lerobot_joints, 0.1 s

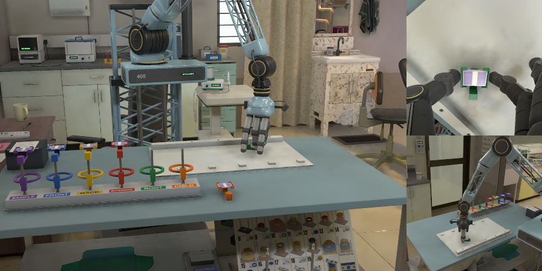R joints -27 44 7 113 -16 23 87, 569 320 39, 2 -1 -100, 76 -65 3, 46, tips 0 -35 176, 30 97 176, 0 34 178, -30 99 175. Torso joints 604. Base. Camera 2092 -330 524, -93 26 -27, 27 96 -1
{"j1.pos": -27.2, "j2.pos": 44.3, "j3.pos": 6.9, "j4.pos": 113.0, "j5.pos": -16.1, "j6.pos": 23.1, "j7.pos": 87.4, "grip.pos": 30, "thumb_x.pos": 0.0, "thumb_y.pos": -35.2, "thumb_z.pos": 175.7, "index_x.pos": 30.3, "index_y.pos": 97.4, "index_z.pos": 175.6, "middle_x.pos": 0.0, "middle_y.pos": 34.5, "middle_z.pos": 177.9, "ring_x.pos": -30.3, "ring_y.pos": 98.6, "ring_z.pos": 174.8, "t1.pos": 604.1, "forward.pos": 0.0, "left.pos": 0.0, "turn_left.pos": 0.0}

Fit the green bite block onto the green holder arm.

{"j1.pos": -27.0, "j2.pos": 43.4, "j3.pos": 7.0, "j4.pos": 113.5, "j5.pos": -15.9, "j6.pos": 23.4, "j7.pos": 87.2, "grip.pos": 38, "thumb_x.pos": 0.0, "thumb_y.pos": -41.4, "thumb_z.pos": 175.7, "index_x.pos": 30.3, "index_y.pos": 114.5, "index_z.pos": 165.1, "middle_x.pos": 0.0, "middle_y.pos": 39.3, "middle_z.pos": 177.9, "ring_x.pos": -30.3, "ring_y.pos": 113.7, "ring_z.pos": 165.8, "t1.pos": 604.2, "forward.pos": 0.0, "left.pos": 0.0, "turn_left.pos": 0.0}
